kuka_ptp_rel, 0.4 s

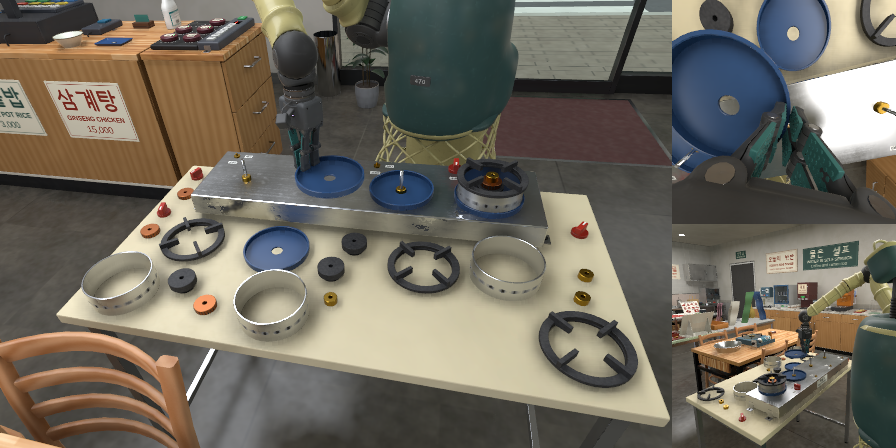R joints 140 22 35 111 -49 -54 67, 681 -98 175, 0 -1 -100, -26 -97 0, 8. Torso joints 526. Base. Camera 1388 390 665, -67 -40 -62, -47 88 -6

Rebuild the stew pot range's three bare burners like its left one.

PTP_REL {A1 1.19, A2 1.03, A3 -1.01, A4 1.97, A5 -0.47, A6 0.68, A7 0.09}
GRIP(0.0)
